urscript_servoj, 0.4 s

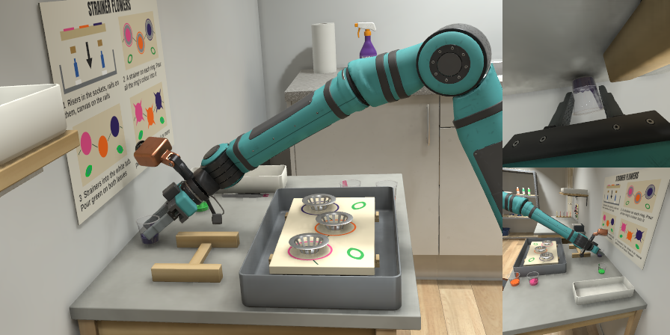R joints 20 18 101 72 30 -91, 924 -205 34, 80 22 -56, -26 97 0, 47. Camera 543 1062 550, 10 -95 -29, -99 -8 -8
servoj([0.3545, 0.3128, 1.7667, 1.2536, 0.5291, -1.5818])
rq_move(147)

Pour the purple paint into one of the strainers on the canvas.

servoj([0.3995, 0.2284, 1.7329, 0.9793, 0.7115, -1.3930])
rq_move(152)
